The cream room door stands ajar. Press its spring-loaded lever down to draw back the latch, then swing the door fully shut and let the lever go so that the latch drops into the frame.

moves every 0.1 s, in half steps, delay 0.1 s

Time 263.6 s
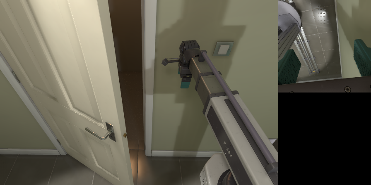C547 R551673432500600500503500600094e555624407

hold
B495500500
B482500500
B468500500
B462500500
B469500500
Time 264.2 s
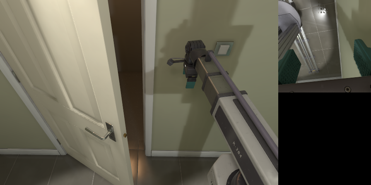C547 R560673432500600500503500600094e561624407

B485500500
hold
hold
hold
hold
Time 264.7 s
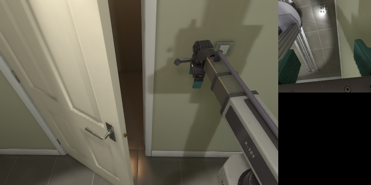C547 R566673432500600500503500600094e570624407

hold
hold
hold
hold
R489500491504500499500
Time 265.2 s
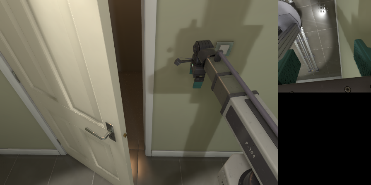C547 R566673432500600500503500600094e569624407

R476500481511502498500
R454498463520504496500
R438494448529506493500
R427490439535508491500
R425486436536508489500
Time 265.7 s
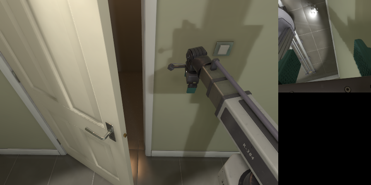C547 R556672424504599516506484598094e562624394

R422482436536508489500
R419478433536508489500
R421476431535508491500
R422472430533508492500
R425470430534506494500
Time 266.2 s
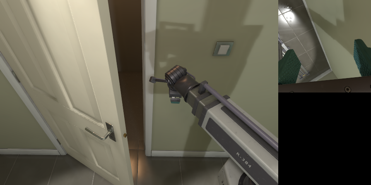C547 R536667406516588545510453588094e543624365

R425468430534504494500
R425466427532504493500
R427462426532504493500
R428460428533504495500
R429458429534504494500
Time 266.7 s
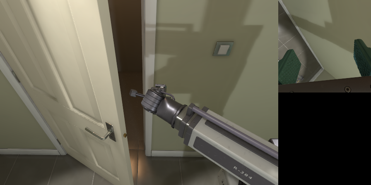C547 R517658388523570568510429569094e527624341

R429456429534504494500
R429454429534504494500
R429452429533504495500
R429450432532506493500
R428450433532506493500
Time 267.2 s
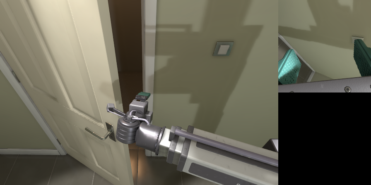C547 R499646369528545585509411545094e511624320

R423448434532504493500
R420450437530504495500
R417450440529504493500
R411450448529504493500
R408452453527502492500
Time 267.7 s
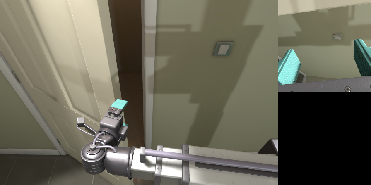C547 R479633352532519593505402519094e490624305

R413458465523500493500
R422464475520500493500
R441472488514500495500
R461482495510500496500
R483492499
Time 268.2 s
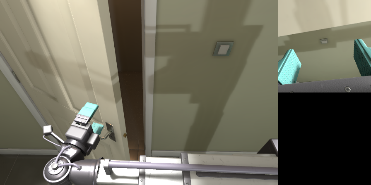C547 R460625345533501595501400501094e470624297

hold
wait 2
R500504500
R500510500e500510500
R500520500e500520500
R500528500e500528500
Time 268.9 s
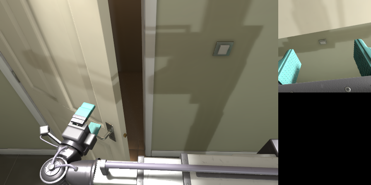C547 R459625345533500595500400500094e468626297

R500538500e500536500
R500544500e500542500
R500552500e500546500
R500558500e500548500
R500558500e500548500
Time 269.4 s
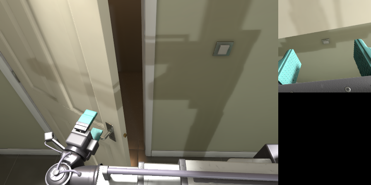C547 R459634345533500595500400500094e468634297

R500556500e500548500
R500554500e500546500
R500556500e500548500
R500556500e500548500
R500554500e500548500
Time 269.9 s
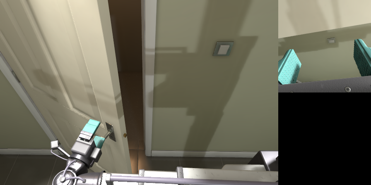C547 R459648345533502595501400502094e468647297

R500554500e500548500
R500554500e500546500
R500554500e500546500
R500554500e500546500
R500554500e500546500
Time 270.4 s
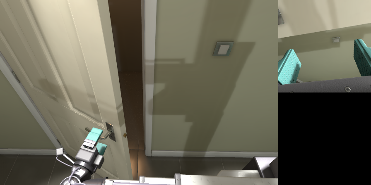C547 R459661345533502595501400502094e468662297

R500554500e500546500
R500554500e500548500
R500554500e500548500
R500554500e500546500
R500552500e500548500
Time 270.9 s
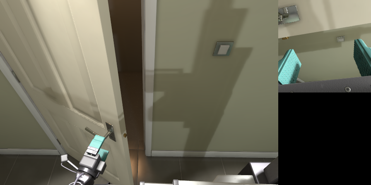C547 R459674345533502595501400502094e468674297

R500554500e500548500
R500552500e500546500
R500554500e500548500
R500554500e500546500
R500554500e500548500
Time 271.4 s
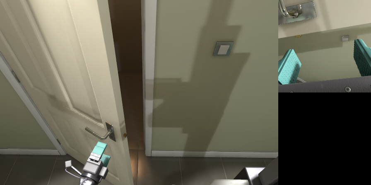C547 R459685345533502595501400501094e468684297

R500554500e500548500
R500552500e500548500
R500550500e500548500
R500546500e500548500
R500540500e500544500
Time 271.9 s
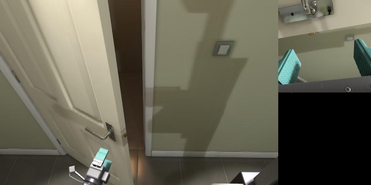C547 R459697345533501595501400501094e468697297

R500530500e500534500
R500518500e500520500
R500508500e500508500
hold
hold
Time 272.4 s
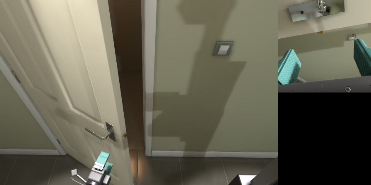C547 R459704345533500595500400500094e468704297

R499500501
R490502509
R479502521500498500487
R462500539500496500500
R450498552501494499468
R444498563501492499500
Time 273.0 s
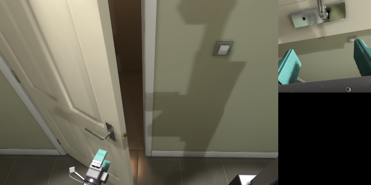C547 R455704349532500595500400500094e464704300

R445498565501488499460
R449496569501484499463
R453496571501482499500
R459496574501482499500
R467498572501484499500
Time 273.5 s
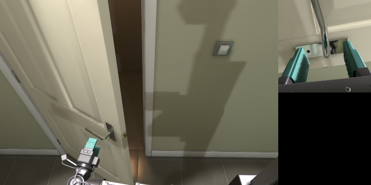C547 R441703366522499598499400499057e456704314

R479498564
R490498555501494501487
R498500540
R501500523500498500500
R501500510
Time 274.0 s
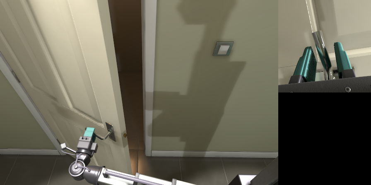C547 R436703381514498599500400498034e454704326

hold
hold
R501500499500500500466
hold
hold
hold
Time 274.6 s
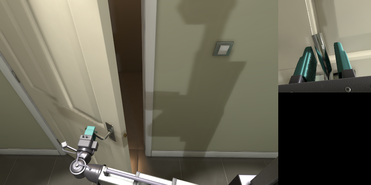C547 R437703382514498599499400498034e454704327

hold
hold
hold
hold
R500504500497500497500
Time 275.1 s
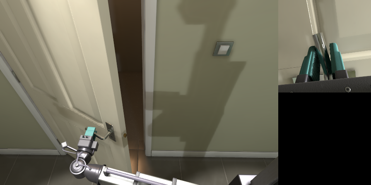C547 R437703382514498599498400499020e454704327

R500510500494500490500
R500518500487500482500
R500524500484500476500
R501526499483500475500
R503526497482500473500
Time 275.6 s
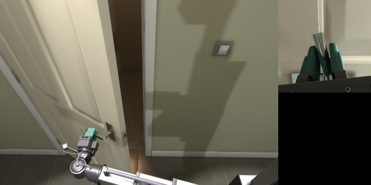C547 R437706382514505599483402507019e454704327

R504528496480500472500
R506528495480500472500
R507526496480500472500
R509526495482500473500
R509522495483500475500
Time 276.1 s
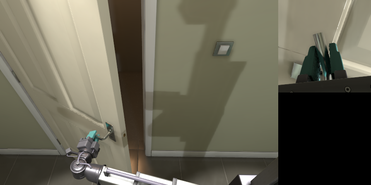C547 R438712381517517597457412523019e454704327

R510520496486500481500
R512514508491498490500
R519508521496496498500
R529504541500492503500
R536504559501490504500
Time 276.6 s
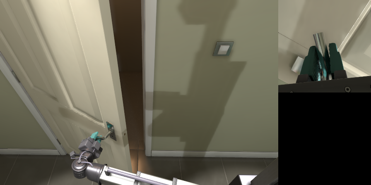C547 R441715382519524595443423530019e456704328

R545504575500486506500
R547504587500484506500
R548504594501482504500
R545504596501482504500
R542502596501482504500
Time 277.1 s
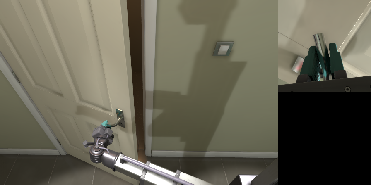C547 R452715400507524597440424523019e471704343

R539502596501482504500
R535502597500482506500
R532502597500484506500
R529502600500484506500
R526502599500484506500
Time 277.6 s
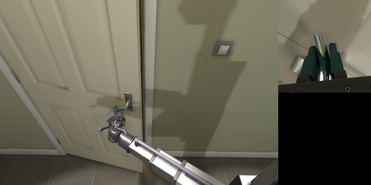C547 R462716424491525596436424513019e486704363

R522500595501484507500
R517500586501486507500
R513500572501488504500
R510500563501490504500
R508500552500492506500
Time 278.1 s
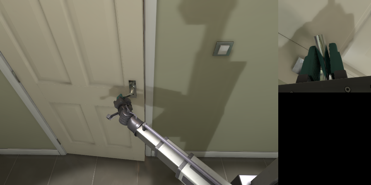C547 R467716446477525594435424505019e495704383

R506500543500494506500
R504500534500496506500
R503500527500498506500
R501500523500498506500
R502500520
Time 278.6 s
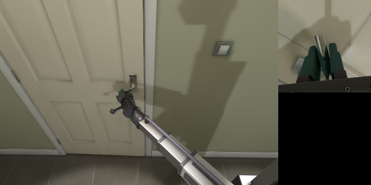C547 R469716456472525593435424501019e498704392

R500500518500498506500
R500500518
R500500518500498506500
R500500518
hold
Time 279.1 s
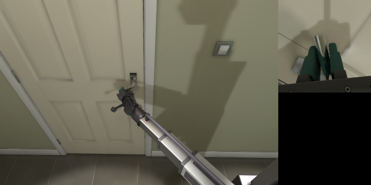C547 R469716460469525592435424499019e499704396

hold
hold
R496496511499500517500
R492488512498500528500
R489482512499500538500
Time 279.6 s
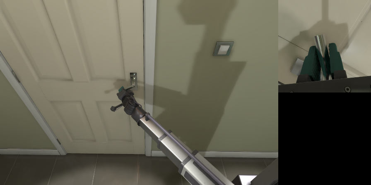C547 R468715460468523592439421498018e499704396

R489478512499500544500
R489476512500500548500
R492474512500500548500
R493474514500500548500
R495474512499500547500
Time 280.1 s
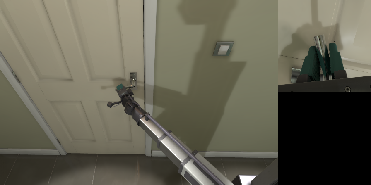C547 R466709460463510592468405498019e499704396

R498478513499500544500
R499480511499500538510
R501484513500500530500
R501488513500500524514
hold
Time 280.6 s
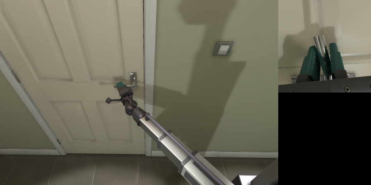C547 R465704460462500592493400497021e499704396

hold
hold
R502498496500498503540
R504500480500498503540
R508500458500500500540
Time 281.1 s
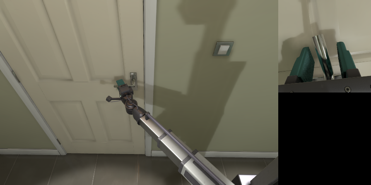C547 R465703461461498592499400498047e500704397

R513500427500500500540
R516500400500500500534
R520498389
R519500392
R516500419
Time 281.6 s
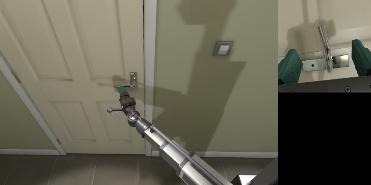C547 R469703439461498592499400498092e504704379

R510500445
R503500476
R501500492
R500500500
hold
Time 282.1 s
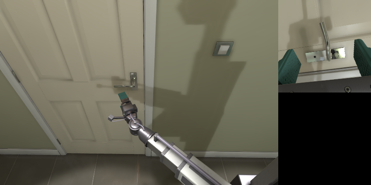C547 R471703429461498592499400498094e508704367

hold
hold
hold
hold
hold
